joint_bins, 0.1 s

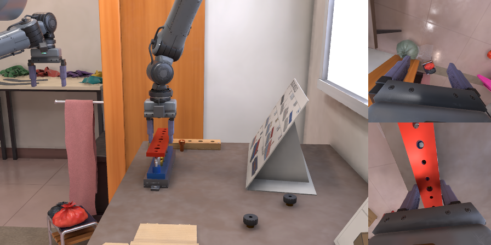R joints 24 91 -76 115 -41 -19 -68, 218 -472 108, 0 0 -100, -11 -99 0, 52. L joints 26 -13 -43 86 21 -115 24, 457 -75 249, 0 0 -100, 0 100 0, 94. Torso joints 559. Base. Camera -973 -479 466, 97 -5 -25, -5 -100 0

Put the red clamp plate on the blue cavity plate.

128 126 128 126 127 127 128 114 128 128 128 128 128 128 128 255 128 128 128 128
